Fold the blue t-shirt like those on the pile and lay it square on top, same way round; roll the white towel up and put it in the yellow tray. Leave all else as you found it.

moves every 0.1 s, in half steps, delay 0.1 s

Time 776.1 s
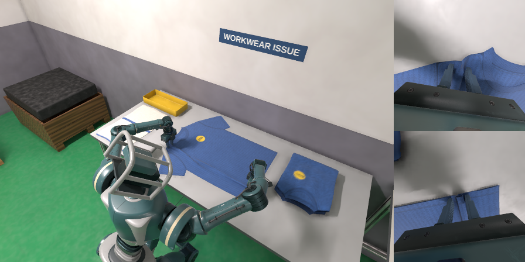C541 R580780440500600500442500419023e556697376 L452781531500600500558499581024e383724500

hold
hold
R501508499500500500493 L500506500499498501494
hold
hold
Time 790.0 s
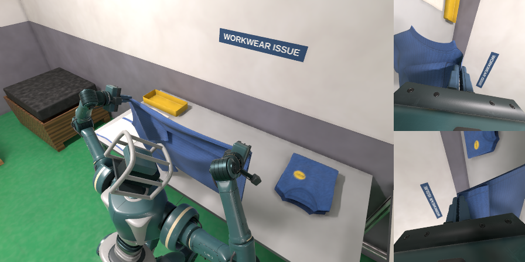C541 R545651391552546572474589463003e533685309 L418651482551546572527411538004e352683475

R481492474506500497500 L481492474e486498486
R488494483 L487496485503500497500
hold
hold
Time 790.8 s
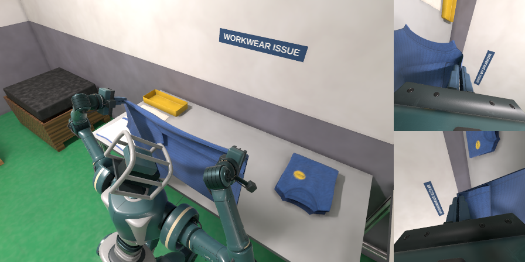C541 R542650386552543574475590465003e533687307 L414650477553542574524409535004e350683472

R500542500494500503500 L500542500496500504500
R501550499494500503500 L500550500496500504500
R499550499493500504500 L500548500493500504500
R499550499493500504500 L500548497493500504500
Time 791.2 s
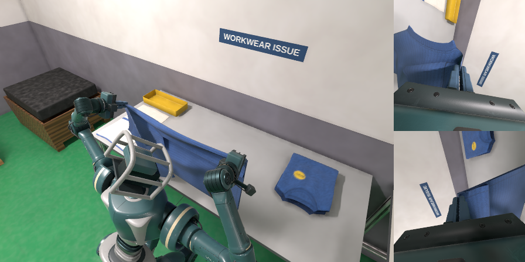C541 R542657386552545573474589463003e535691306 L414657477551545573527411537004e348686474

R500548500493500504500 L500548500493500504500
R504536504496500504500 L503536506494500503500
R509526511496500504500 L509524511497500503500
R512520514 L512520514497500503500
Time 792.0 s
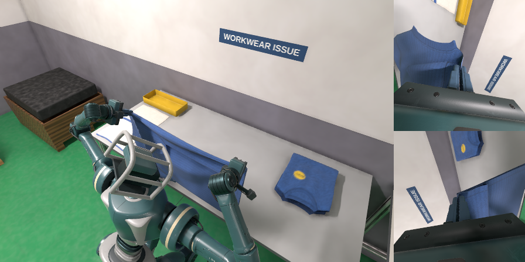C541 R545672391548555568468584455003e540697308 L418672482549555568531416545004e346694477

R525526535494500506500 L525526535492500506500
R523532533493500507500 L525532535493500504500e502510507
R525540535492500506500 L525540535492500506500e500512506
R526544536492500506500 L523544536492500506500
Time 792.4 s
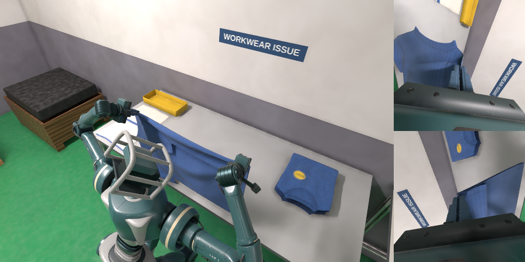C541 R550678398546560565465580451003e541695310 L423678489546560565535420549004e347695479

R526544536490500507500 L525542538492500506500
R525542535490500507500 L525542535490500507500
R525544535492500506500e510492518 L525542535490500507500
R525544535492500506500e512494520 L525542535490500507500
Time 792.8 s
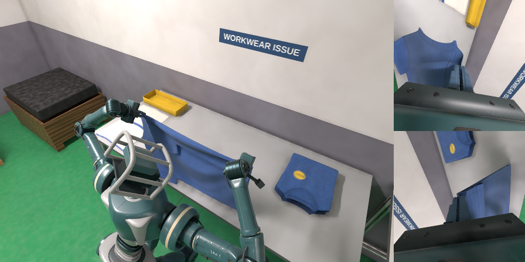C541 R556687406543567561461574445003e542694313 L428687497543567561539426554004e348698481

R525544535490500507500 L525544535492500506500
R525542535490500507500 L525544535492500506500
R526542533492500506500 L523542536490500507500
R526542533492500506500 L525542535490500507500
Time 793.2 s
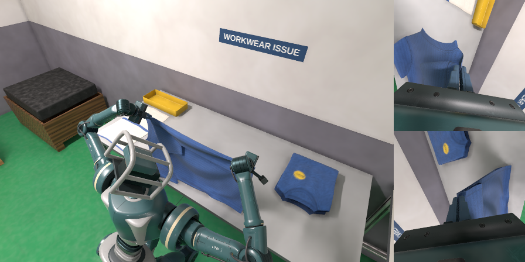C541 R561697414539573556457568440003e544691317 L434697505540573556542431559004e351700484

R525542535492500506500 L525542535492500506500
R523542536492500506500 L523542536492500506500
R525542535490500507500 L525544535490500507500
R525544535490500507500 L525542535490500507500
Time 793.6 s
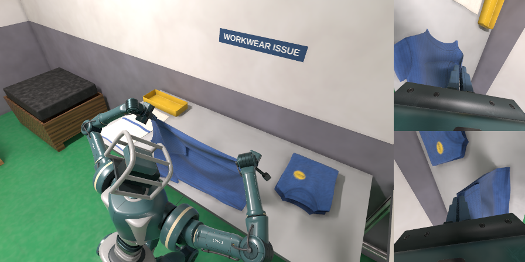C541 R568708423535579550454561435003e546686325 L440707513535579550546439565004e356702488

R525544535492500506500 L525542535492500506500e520500511
R525542535492500506500 L525542535492500506500
R525542535492500506500 L523542536490500507500
R525542535492500506500 L523542536490500507500
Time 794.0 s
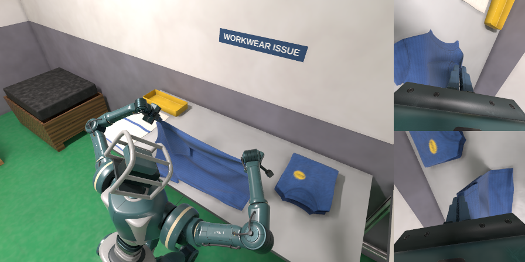C541 R572716429532584545452555432003e547683332 L445716520532584545548445568004e359703489

R525542535490500507500 L523542533492500506500
R525542535490500507500 L523542533492500506500
R525542535492500506500 L525542535490500507500
R525542535492500506500 L525542535490500507500
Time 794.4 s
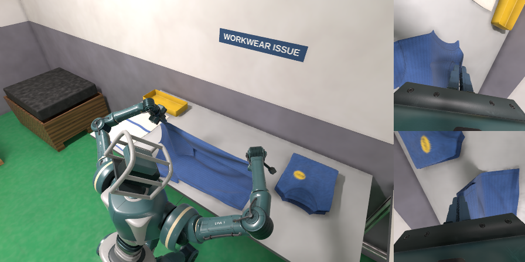C541 R578725437527588538449547428003e549680343 L450725528527588539551453572004e366704493

R522538532492500506500 L522538532492500506500
R515524519 L513524521
hold
hold
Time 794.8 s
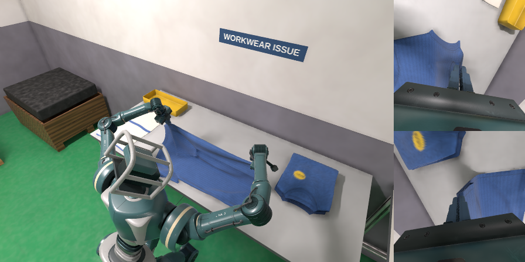C541 R582733444523591533447541425003e550681353 L455733535524591533553459574004e372705495

hold
R500500500 L500500500
R500500500499500501500 L500500500499500501500
hold
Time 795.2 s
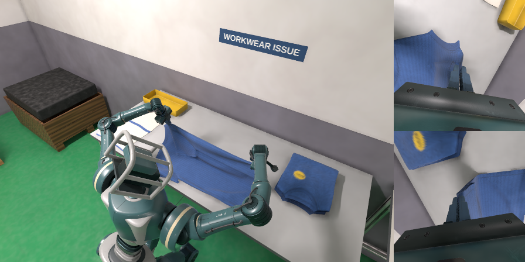C541 R583733444524591534447541426003e550681353 L455733534524591534553459574004e372706495

hold
hold
hold
hold
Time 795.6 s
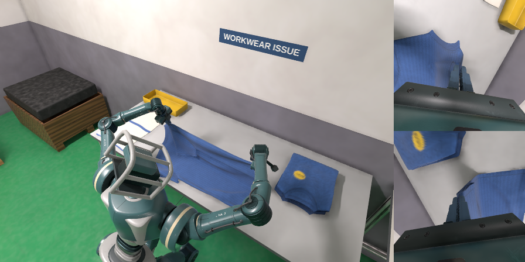C541 R582733444523591533447541425003e550681353 L455733534523591533553459574004e373705495

hold
hold
hold
hold
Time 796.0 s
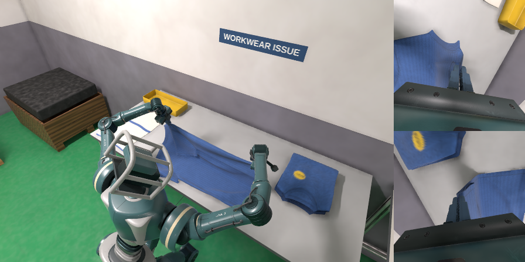C541 R582733444523591533447541425003e550681353 L455733534523591533553459574004e373705495

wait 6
R500500497 L499500499
R498500496 L497500494 B502501500
R496500493 L496498493 B504501500
R494500492 L496500493 B505501500
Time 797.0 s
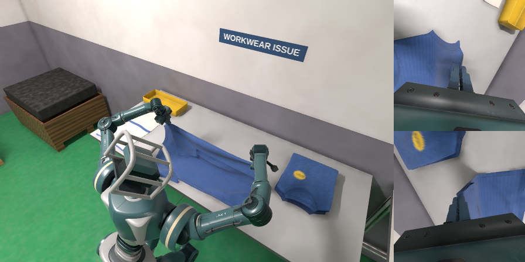C541 R582733444523591534447541425003e550681353 L454733534523591533553459574004e372706496

R494500489 L494500489 B506500500
R493500485 L493498485 B508501500
R493500485e502506483 L491500483 B509501500
R491500483e501506482 L488502483 B510501500
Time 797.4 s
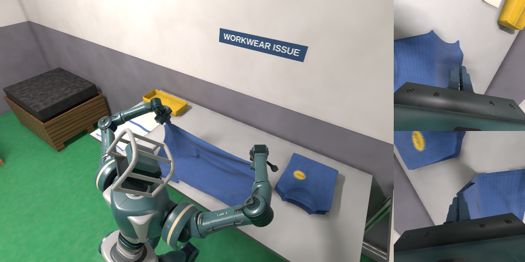C541 R582733443523591534447541426003e551681353 L455733534523591533553459574004e372706497

R490500479e500506480 L488500480 B511501500
R488500478e499506477 L488500478e484496493 B513502499
R487500476 L487500476 B514502499
R487500476 L487500476 B514502500
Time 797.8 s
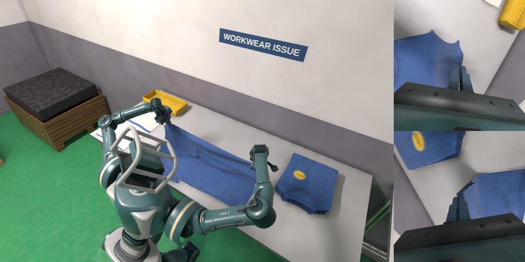C541 R582733444523591534447541426003e554683352 L455733534524591533553459574004e371706501

R487500473 L485500475 B514501500
R485498472 L484500473 B515501500
R485500472 L485500472 B516502500
R484500473 L485500472 B516502500
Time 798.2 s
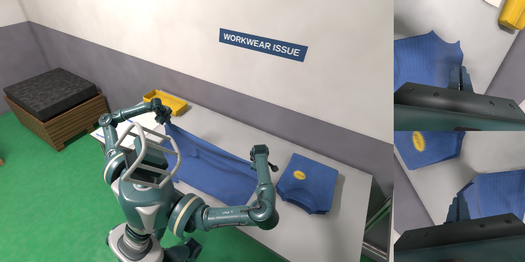C541 R583733443523591534447541426003e557684351 L455733534523591533553459574004e371706505

R484500471497500500500 L484500471 B516502499
R485500469 L484500471 B517502499
R485500472 L485500472 B517502500
R484500473 L484500473 B516502500
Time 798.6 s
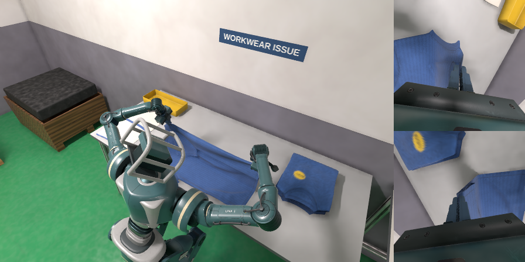C541 R583733444524591533447541425003e560687352 L455733534523591533553459574004e370707511

R485500472 L482500472 B516502500
R485500472 L485500472 B515502500
R485500475 L487500473 B515502500
R485500475 L485500475 B514502499
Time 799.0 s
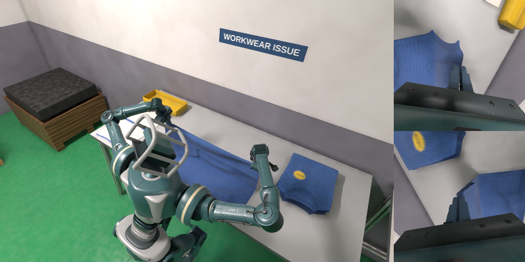C541 R582733444524591533447541425003e563691352 L455733534523591533553459574004e370708516

R487500476 L485500478 B514501499
R490500479e504526482 L487500479 B513501500
R491500480 L490500479 B511501500
R490500482 L491500483 B510501500
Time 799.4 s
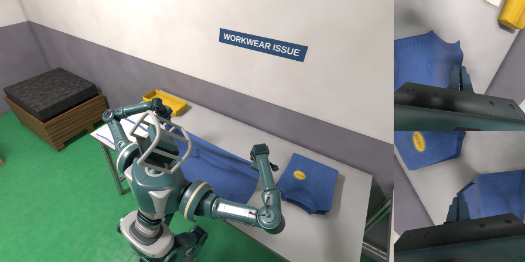C541 R583733444523591533447541425003e566695352 L455733535523591533553459574004e371708519

R491498483 L491498483500498500500 B509501500
R494500486 L493500487 B508501500
R494500489 L494500489 B507501500
R494500492 L496500490 B505501500
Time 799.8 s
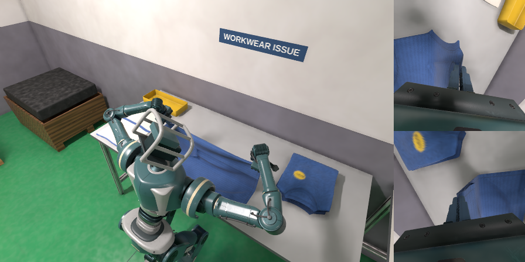C541 R583733444524591533447540425003e568699353 L455733535523591534553459575004e371708522

R496500493 L496500493 B504501500
hold
L499500499
hold
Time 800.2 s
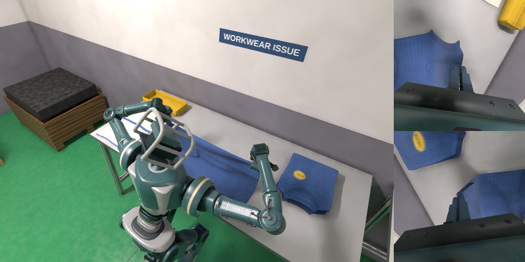C541 R583733444524591533447540425003e569701354 L455733535523591533553459575004e371709523

hold
hold
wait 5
R510516513497500503500 L509516514497500503500
R518532525494500503500 L518532525494500503500
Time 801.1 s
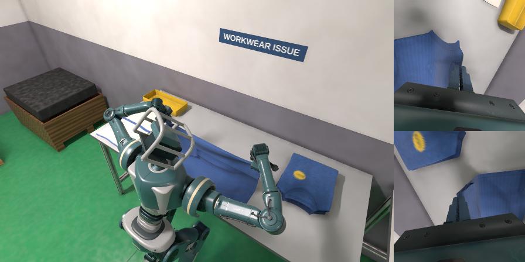C541 R583733444523592533447540425003e569700354 L455733535523591533553459575004e372709523

R522538532493500504500 L522540532493500504500
R520536531496500504500 L520536531493500504500
R522536529496500504500 L522536529493500504500
R523538531493500504500 L520536531496500504500
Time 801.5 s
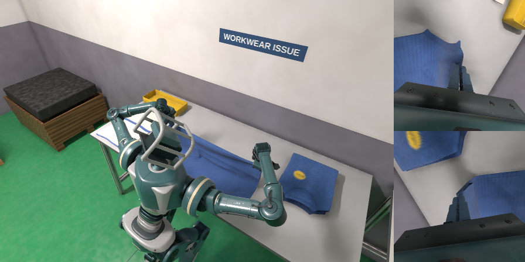C541 R587741450521594529446535424003e569694360 L459741541520594529554465576004e375710525

R522536532493500504500 L520536531496500504500
R520536531494500503500 L520536531493500504500
R522536529496500504500 L520536531493500504500
R522536529496500504500 L520538531494500503500
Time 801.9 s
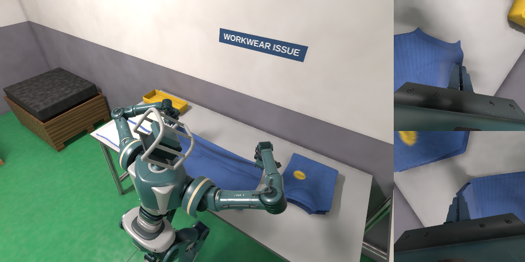C541 R592749457518595524445530422003e571689370 L464749548517595525555470578004e381712528

R522536529494500503500 L520538531494500503500
R519536529494500503500 L520536531493500504500
R519532526496500504500 L519530526
R518528525497500503500 L517526522497500503500
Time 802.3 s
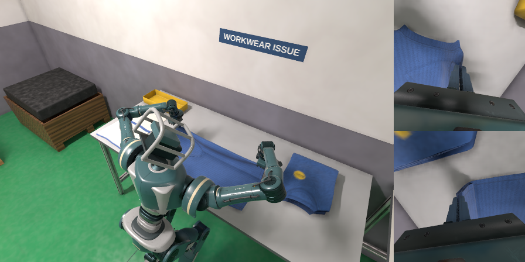C541 R596757463515597520444525421003e573688381 L469757554514597520556476579004e387714531

R516524524 L516526524e521500507
R516526524499500501500 L516526524499500501500
R517526522497500503500 L516524524499500501500
R517526522 L517526522497500503500
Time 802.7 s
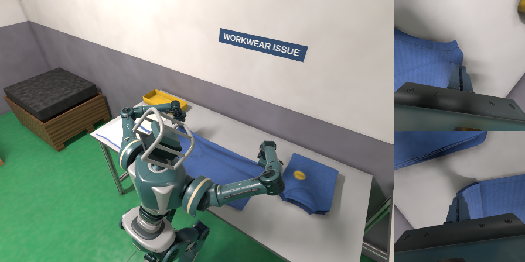C541 R601764469512598518443522420003e575690391 L473763560513598518556478580004e393715533

R516526524497500500500 L515526522497500503500
R516526524497500500500 L515526522
R516526524497500503500 L516526524497500500500
R515526522 L516524524496500502500
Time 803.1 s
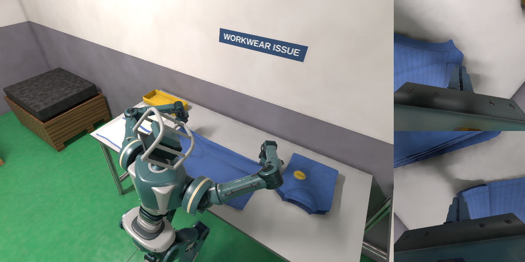C541 R604769475511598516443520420003e576693400 L476769565511598516557480580004e398717535

R516526524499500501500 L516526524
R516524524497500500500 L515526522499500501500
R515520519497500500500 L513520518497500503500
R510514515499500501500 L510512515
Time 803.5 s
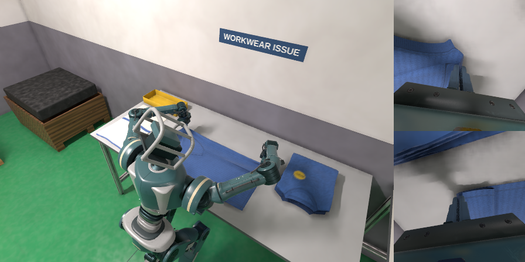C541 R608775480510599514443517420003e576696407 L480775570510599514557483581004e404719536

R510510513497500503500 L510508515499500501500
R512510514 L510510515499500501500
R510510515 L510512513497500503500
R509510514499500501500 L509510511
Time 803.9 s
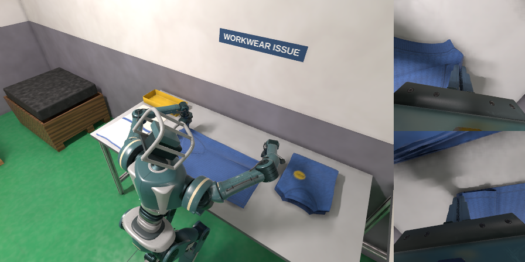C541 R610777482509599512443515419003e576699411 L482777573509599513557485581004e408720536

R506506508 L506506508
hold
hold
hold
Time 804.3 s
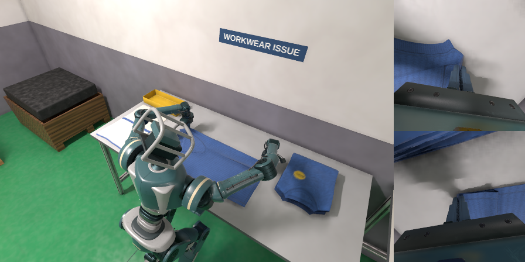C541 R611778484508599512443514419003e576700414 L483778575508599512557486581004e411721536

hold
R500500500500500500527 L500500500499500501526
hold
hold
hold
